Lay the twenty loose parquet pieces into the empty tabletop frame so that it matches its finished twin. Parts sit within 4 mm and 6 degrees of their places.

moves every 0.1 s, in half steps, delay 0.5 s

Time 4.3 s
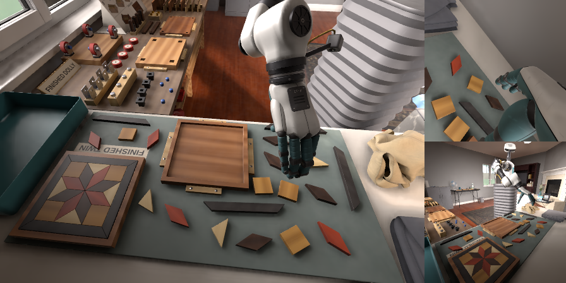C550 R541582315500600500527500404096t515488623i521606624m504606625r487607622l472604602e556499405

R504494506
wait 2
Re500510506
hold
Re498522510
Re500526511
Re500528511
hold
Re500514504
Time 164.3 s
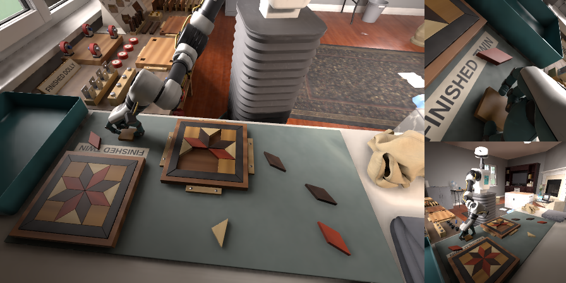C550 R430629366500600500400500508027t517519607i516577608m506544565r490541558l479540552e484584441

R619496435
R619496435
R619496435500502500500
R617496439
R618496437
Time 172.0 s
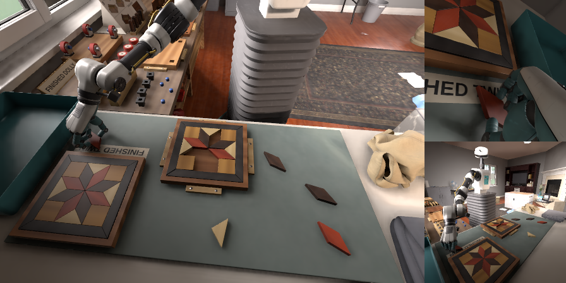C550 R404631359501600500444500417018t516524606i517570608m506544574r490540566l478539559e468569441

Rm500500497r500500497l501500498
Rm500500497l501500498
Rm500500497r500500497l500500498
Rm500500497r500500497l500500498
hold
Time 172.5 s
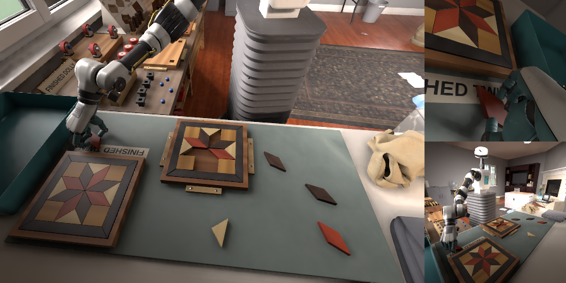C550 R404630359501600500444500417018t517524606i517569608m506544571r490540563l479539557e468569441

Rm500500497r500501498l500501498
hold
hold
R502482505t500508497m500501498r499501498l500501499
R503468503
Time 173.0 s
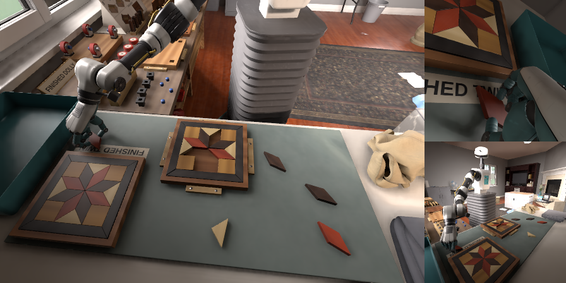C550 R404630359501600500444500417018t517524607i517569608m506544566r490540559l479539553e468569441

R501454503
R506452502r500502499l500501499
R520454504500490500500
R542460503500478500500
R579474503500454500500
R614488502500436500500
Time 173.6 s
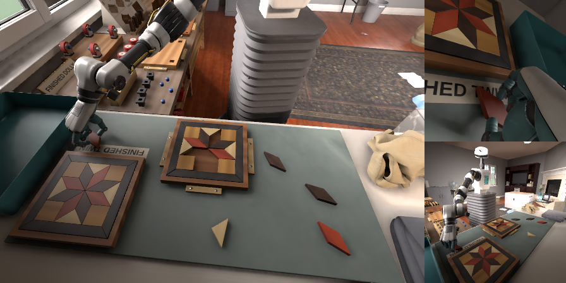C550 R404627359501600500444500417018t517524607i517569608m506545562r490542556l478541551e466568443

R633494504500424500500
R638496502500420500500
R638496502500420500500
R641496501499418497500
R638496502499420497500
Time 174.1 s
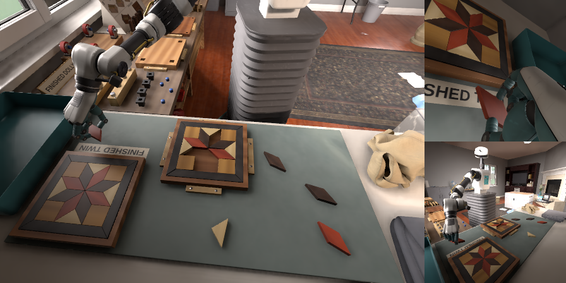C550 R414620359500600500461500408018t517524607i517569608m506545562r490543556l478542551e460565454

R636496501499420497500
R639496500500420500500
R639494500500420500500
R639494500501420498500
R639496500501420498500
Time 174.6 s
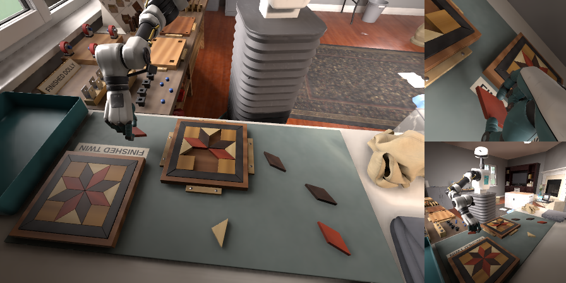C550 R446620359500600500524500403018t517524607i517569608m506545562r490543556l478542551e459564459

R637496499499420497500
R634498500498422499500
R610506501500434500500
R584516501500450500500
R547514502502472501500
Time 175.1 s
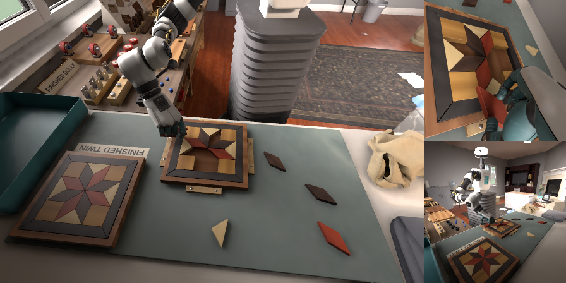C550 R478620359500600500578501437018t517524607i517569608m506545562r490543556l478542551e471576449

hold
hold
hold
hold
hold
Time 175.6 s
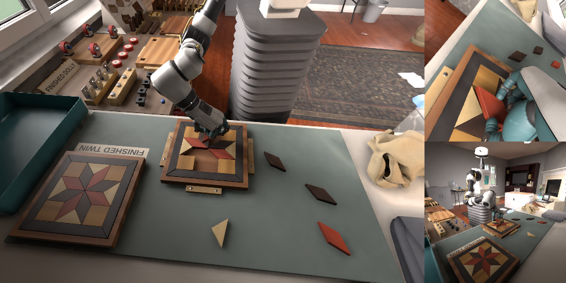C550 R502621358500600499599500483018t517524607i517569608m506545562r490543556l478542551e489585437

hold
R500498500
hold
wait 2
R503502503501502498500
R503506503
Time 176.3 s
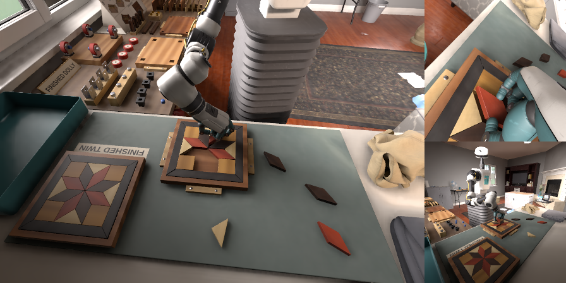C550 R505623358500600500599500488018t517524607i517569608m506545562r490543556l478542551e491586435

R500512504503502499500
R501512503
R501508503
R502502501
hold
hold
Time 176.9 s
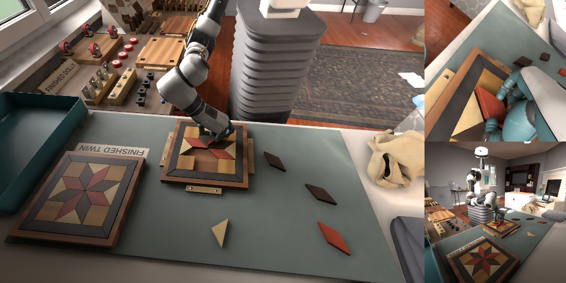C550 R505624358501600501599499487018t517524607i517569608m506545562r490543556l478542551e492586435

hold
Rt500504499i501496499
Rt499500500i500499500
Rt500498500i500502500
Rt500496501i500504500
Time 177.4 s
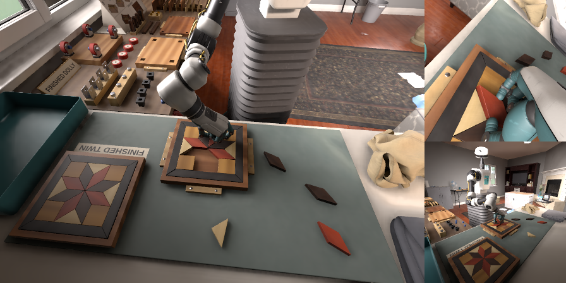C550 R505626358501600502599500487018t517524607i517569608m506545562r490543556l478542551e492586435

hold
Rt500499500i499503500m500499503r500499502l500499501
Rt500500499m500499505
Rm500499505l500499501
R501492503r500500502l500500501
R501484503l501500501
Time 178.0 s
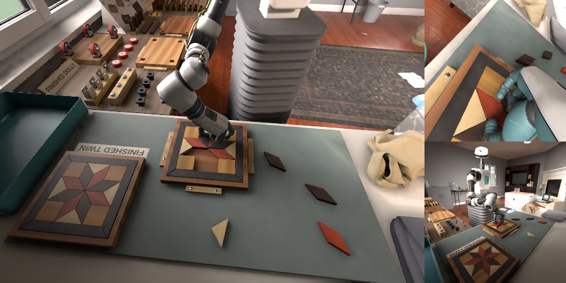C550 R505626358501600502599500487022t516521607i517572608m506545562r490543556l478542551e492586435

R490476502500504500500m500500502r500500503l501500501
R470474500500512500500m500500504r500500503l501498503
R431480499499524502500i500499499m500500505r500498505l501497504
R390488497497538501500m500500504l500499505
R363494496497548501500r500498503
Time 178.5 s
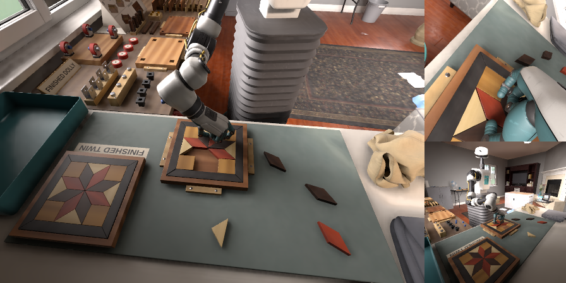C550 R505625358501600501599500487023t516521607i516574608m506544568r490542558l478541552e492586435

R352496496498552499500m500500501r500500502l500501503
R352494496500552500500m500500501r500500502
R352494496499552502500
R367496496499546502500
R392496498497538501500
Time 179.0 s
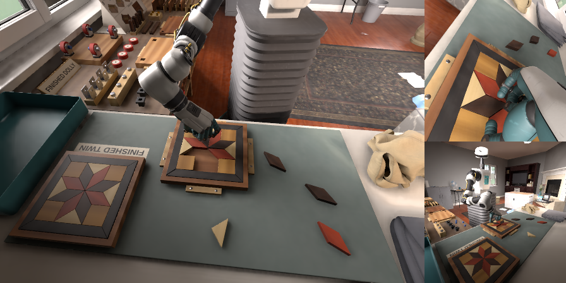C550 R486622358500600501594500465023t516520607i517573607m506543573r490540564l478539558e478579440

R431496499499526502500
R470496500
hold
hold
hold
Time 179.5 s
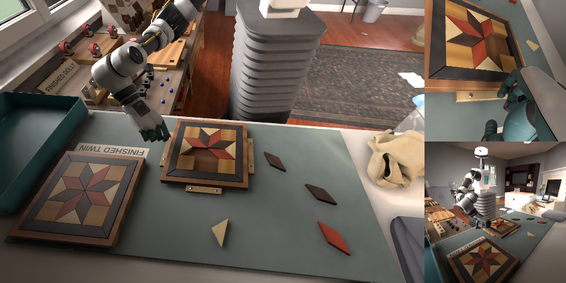C550 R453622357501600500573500432023t516520607i517573607m506543574r490540566l479539559e467568443

hold
hold
R503494503
hold
hold
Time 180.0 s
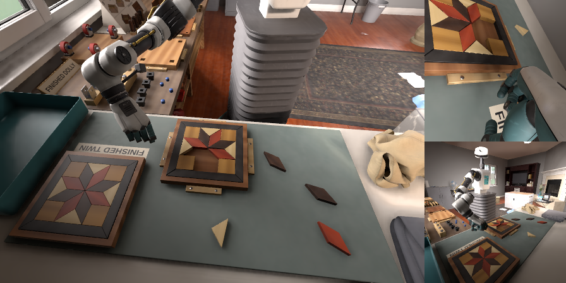C550 R449622356500600500569500428023t516520607i517573607m506543574r490540566l479539559e466567442

hold
B500500501
B501497508
B504491520
B508485535
B511479549
R501500498500500500500 B514475561
B516472569
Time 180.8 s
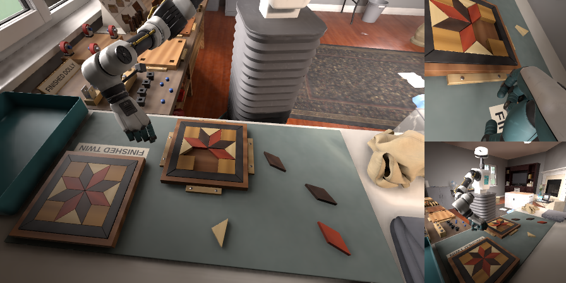C550 R450621356500600500570500428023t516520607i517573607m506543574r490540566l479539559e466567442

B517470575
B518469577
B517469576
B516471571
B514475563
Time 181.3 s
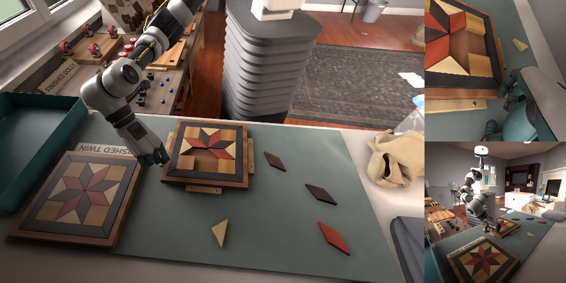C550 R462622332500600500580500440023t516520607i517573607m506543574r490540566l479539559e466567423

B512479553
B509484539
B505490524
B502496510
hold
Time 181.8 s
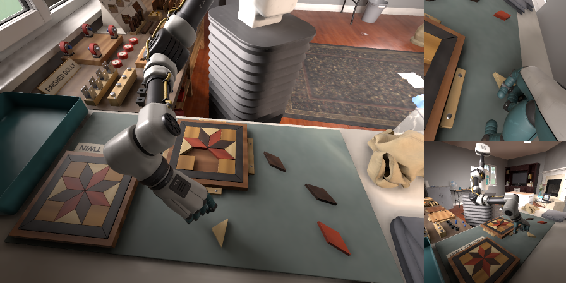C550 R492622297500600500593500463023t516520607i517573607m506543574r490540566l479539559e471567386

hold
hold
hold
hold
hold
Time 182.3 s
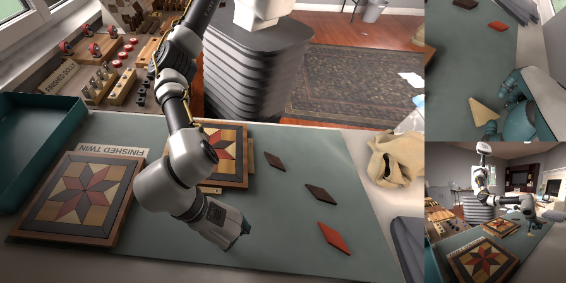C550 R507622286500600500596500473023t516520607i517573607m506543574r490540566l479539559e477567370

hold
R495520507
R491544507500502500500
R492550508
R498532504
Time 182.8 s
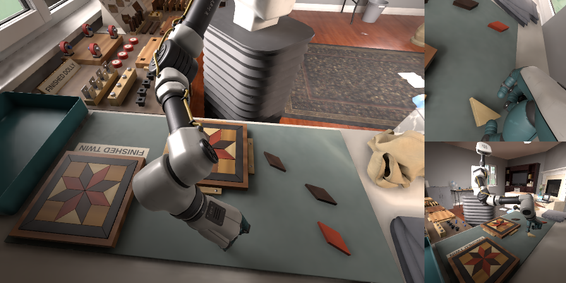C550 R507622286500600500596500473023t516520607i517573607m506543574r490540566l479539559e478567370

R500512504
hold
R500496504
Rt501505500i501495500
R501496503
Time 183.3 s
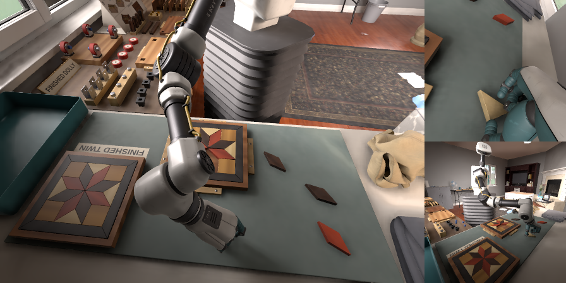C550 R505629287500600501596500472023t516520607i517573607m506543574r490540566l479539559e480569370

Ri501495500
Rt500498500i499500500
Rt500501499i500497499m500500499r500500499l500500499
Rt500505498i501495498m500500497r500500497l500500497
Rt500507497i501493497l501500497
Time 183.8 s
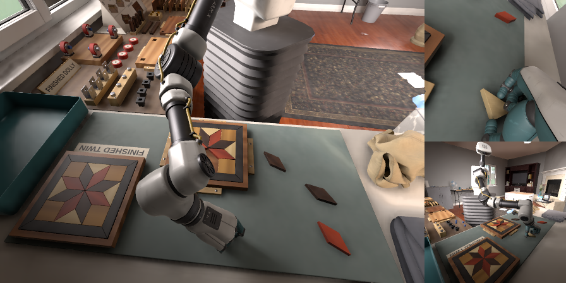C550 R505630287500600500596500472019t517523607i517570607m506543574r490540566l479539559e480569370

Rt500507498m500500497r500500497
Rt500508497i501491497m500500497r500500497l501501498
Rm500500497l501501498
Rm500500497r500500497l500500498
Rm500500497r500500497l500500498
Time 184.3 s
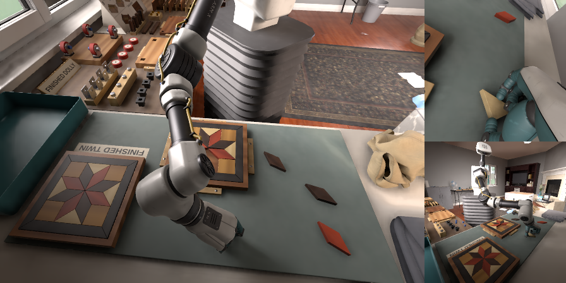C550 R505630287500600500596500472018t517523607i517569607m506543572r490540564l478539557e481569370

R501486503
R501470503m500500497r500501497l500501498
R495452502498506499500
R488438503498518499500
R474446504500536500500m500501498r499501499l500501499
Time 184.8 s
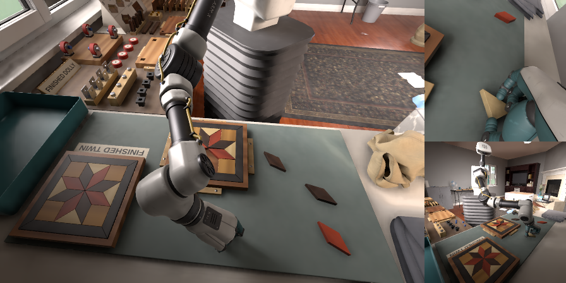C550 R505630287500600500596500472018t517524607i517569608m506544567r490540560l479540554e481569370

R465466505500554500500
R458488502500566500500
R458496502500568500500r500502499l500500499
R461496501500566500500
R462496503500564500500
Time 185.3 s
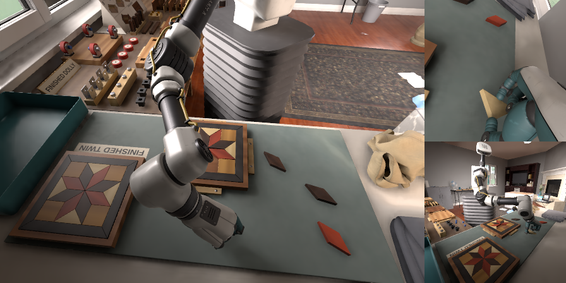C550 R504622287500600500594500465017t517524607i517569608m506544564r490541557l479541552e475567372

R469496502498554499500
R475496503498542499500
R486496503498528499500
hold
R498496504
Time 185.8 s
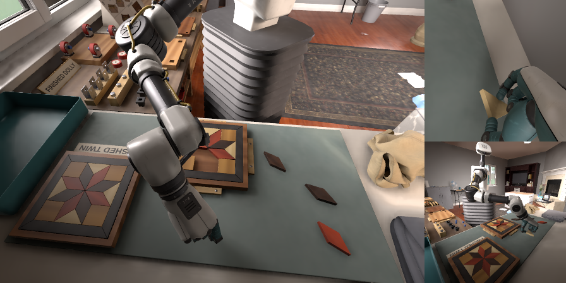C550 R494620287499600500564500423018t517524607i517569608m506545563r490543556l478542551e458558380

hold
hold
hold
B502505495
B507514487
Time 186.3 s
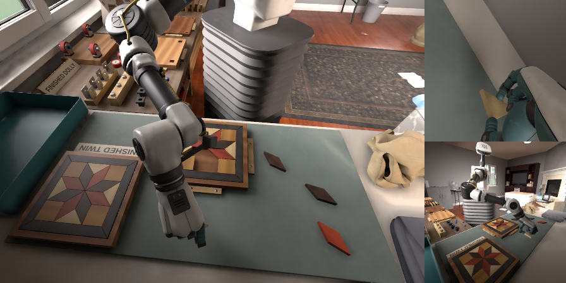C550 R490620287500600499542499409018t517524607i517569608m506545563r490543556l478542551e453553384

B512524477
B517533469
B522541461
B526548454
B529554448
B531558443
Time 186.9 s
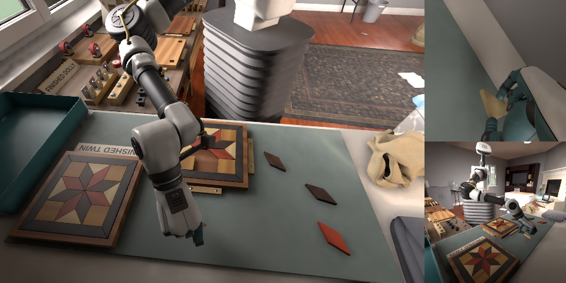C550 R489620288500600499541499409018t517524607i517569608m506545563r490543556l478542551e454552386

B533560441
B534561440
B534561441
B533559442
B529554447
